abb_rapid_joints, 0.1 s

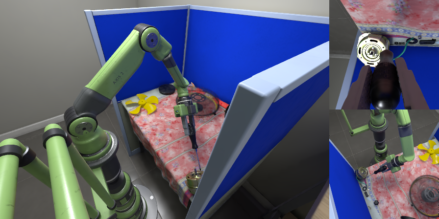R joints -2 47 102 -68 72 100, 370 -139 151, -23 -66 -72, 95 0 -30, 31. Camera 47 -410 646, 42 63 -65, 83 -56 0
MoveAbsJ [-2.2,46.9,101.6,-67.8,72.3,100.4], vmax, fine, tool0;
g_MoveTo 31.1;

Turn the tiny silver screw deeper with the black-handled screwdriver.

MoveAbsJ [-2.7,47.5,100.3,-68.2,75.4,70.4], vmax, fine, tool0;
g_MoveTo 0.0;
